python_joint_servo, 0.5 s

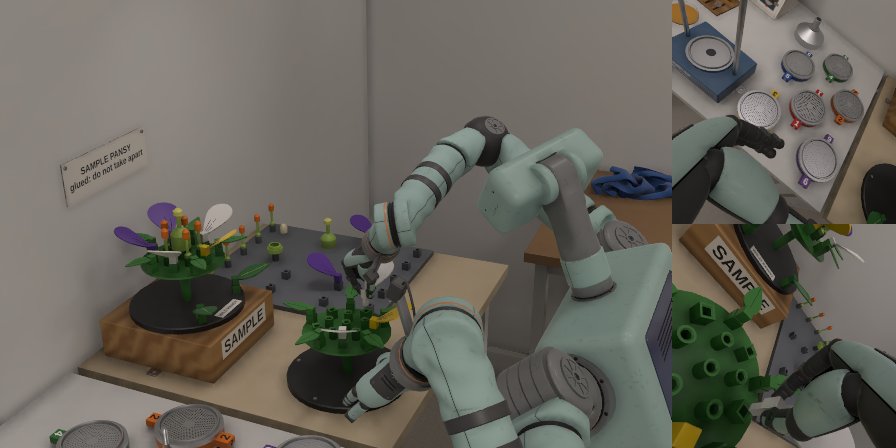R joints 144 43 -97 105 127 -117 137, 540 -50 918, -6 -26 -96, 96 -28 1, 1, tips 13 30 105, 13 51 105, 5 36 58. L joints 159 147 -77 134 -99 123 -108, 329 353 1038, 36 -80 -48, -52 -60 62, 81, tips 13 10 103, 18 -89 104, 3 -89 105. Torso joints 75. Base. Camera -77 1222 1680, 43 -81 -41, -89 -46 -3
right.servo_j([2.518, 0.757, -1.694, 1.836, 2.213, -2.049, 2.391])
right.gripper.move(0.001)
right.move_thumb(0.013, 0.030, 0.105)
right.move_index(0.013, 0.051, 0.105)
right.move_middle(0.005, 0.036, 0.058)
left.servo_j([2.782, 2.564, -1.349, 2.337, -1.730, 2.143, -1.889])
left.gripper.move(0.081)
left.move_thumb(0.013, 0.010, 0.103)
left.move_index(0.018, -0.089, 0.104)
left.move_middle(0.003, -0.089, 0.105)
torso.move(0.075)
base.move(0.000, 0.000, 0.000)

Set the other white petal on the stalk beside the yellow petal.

right.servo_j([2.519, 0.718, -1.737, 1.829, 2.218, -2.047, 2.450])
right.gripper.move(0.000)
right.move_thumb(0.014, 0.035, 0.103)
right.move_index(0.014, 0.047, 0.104)
left.servo_j([2.782, 2.564, -1.349, 2.337, -1.730, 2.143, -1.888])
